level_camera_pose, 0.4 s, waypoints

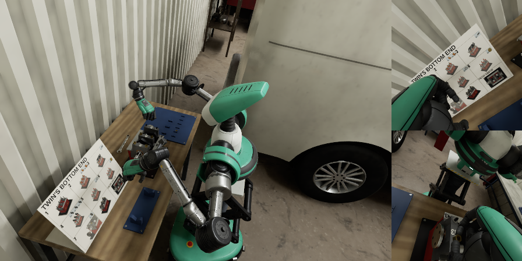R -155 897 1139, 0 100 0, 84 0 -55, 3, tips 18 34 106, 19 58 108, 7 45 63, -10 43 56, -22 42 51. L -141 830 645, 0 100 -1, 97 0 -24, 22, tips 15 -21 124, 15 -72 125, 6 -43 74, -10 -40 66, -21 -39 60. Base. Camera 1112, 9 63 77, 99 -14 0
R461724535500600500584500445003t500500500i500500500m500500500r500500500l500500500 L465707411500600499597500476022t500500500i500500500m500500500r500500500l500500500 B500500500

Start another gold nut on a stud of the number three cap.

R459729530500600500586500448000t500503499i501495498 L465708411m500500499
